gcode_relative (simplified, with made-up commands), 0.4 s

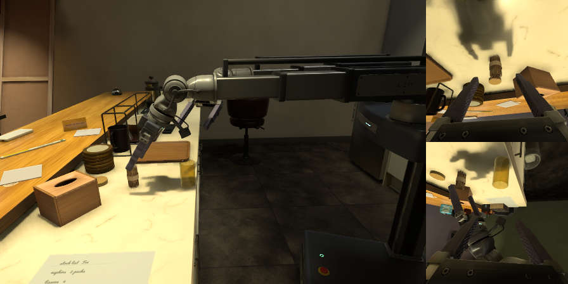R 681 371 179, 14 87 -46, -99 16 -1, 80. L 824 462 88, 52 11 -85, -20 98 1, 80. Camera 413 1062 378, 27 -91 -33, -96 -28 -1

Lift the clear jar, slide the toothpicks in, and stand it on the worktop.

T1 G91 G1 X-0.8 Y-9.7 Z-0.3
T2 G91 G1 X4.9 Y-0.3 Z-7.5 A-0.6 B3.4 C0.3 S54.8
